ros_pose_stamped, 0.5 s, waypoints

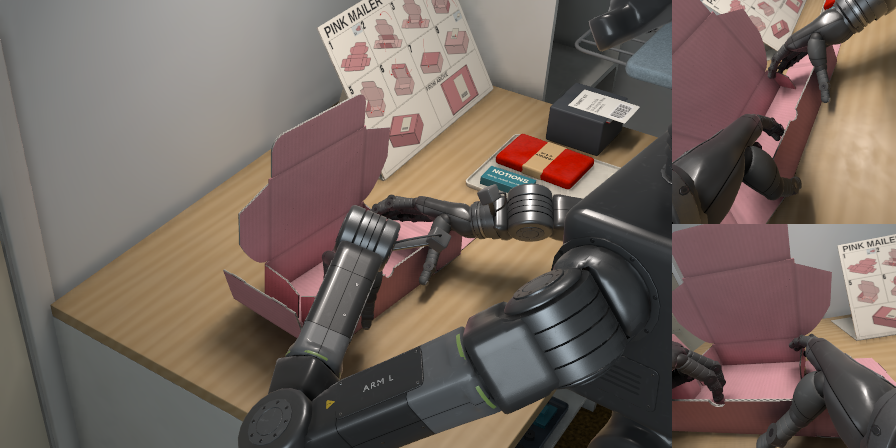R 482 -77 50, 34 70 -63, 94 -25 23, 96, tips 15 -28 114, 21 121 115, 9 123 116, -14 123 112, -28 118 91. L 433 60 52, -2 2 -100, -77 63 3, 68, tips 15 -10 124, 24 -91 125, 7 -95 127, -10 -40 66, -21 -39 60. Base. Camera -302 944 1044, 54 -60 -59, -74 -67 0
right_pose: {position: {x: 0.4825, y: -0.0772, z: 0.0500}, orientation: {x: -0.684, y: -0.587, z: -0.396, w: 0.173}}
right_gripper: {position: 0.0960}
right_thumb: {thumb_x: 0.0154, thumb_y: -0.0278, thumb_z: 0.1140}
right_index: {index_x: 0.0212, index_y: 0.1206, index_z: 0.1148}
right_middle: {middle_x: 0.0089, middle_y: 0.1230, middle_z: 0.1156}
right_ring: {ring_x: -0.0142, ring_y: 0.1228, ring_z: 0.1116}
right_little: {little_x: -0.0284, little_y: 0.1180, little_z: 0.0915}
left_pose: {position: {x: 0.4326, y: 0.0601, z: 0.0518}, orientation: {x: 0.429, y: -0.903, z: -0.015, w: 0.006}}
left_gripper: {position: 0.0681}
left_thumb: {thumb_x: 0.0151, thumb_y: -0.0100, thumb_z: 0.1242}
left_index: {index_x: 0.0236, index_y: -0.0913, index_z: 0.1255}
left_middle: {middle_x: 0.0069, middle_y: -0.0949, middle_z: 0.1268}
left_ring: {ring_x: -0.0098, ring_y: -0.0401, ring_z: 0.0663}
left_little: {little_x: -0.0213, little_y: -0.0391, little_z: 0.0599}
base: {forward: 0.0000, left: 0.0000, turn_left: 0.000}

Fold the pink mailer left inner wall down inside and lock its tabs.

right_pose: {position: {x: 0.4829, y: -0.0748, z: 0.0391}, orientation: {x: -0.686, y: -0.580, z: -0.395, w: 0.192}}
right_thumb: {thumb_x: 0.0152, thumb_y: -0.0262, thumb_z: 0.1142}
right_index: {index_x: 0.0207, index_y: 0.1207, index_z: 0.1147}
right_middle: {middle_x: -0.0028, middle_y: 0.1195, middle_z: 0.1159}
right_ring: {ring_x: -0.0092, ring_y: 0.1148, ring_z: 0.1155}
right_little: {little_x: -0.0283, little_y: 0.1180, little_z: 0.0915}
left_pose: {position: {x: 0.4494, y: 0.1249, z: 0.1395}, orientation: {x: 0.303, y: -0.949, z: 0.085, w: -0.017}}
left_gripper: {position: 0.0536}
left_thumb: {thumb_x: 0.0151, thumb_y: -0.0132, thumb_z: 0.1242}
left_index: {index_x: 0.0236, index_y: -0.0825, index_z: 0.1254}
left_middle: {middle_x: 0.0063, middle_y: -0.0813, middle_z: 0.1252}
left_ring: {ring_x: -0.0099, ring_y: -0.0401, ring_z: 0.0666}
left_little: {little_x: -0.0214, little_y: -0.0390, little_z: 0.0598}
base: {forward: 0.0000, left: -0.0001, turn_left: -0.001}
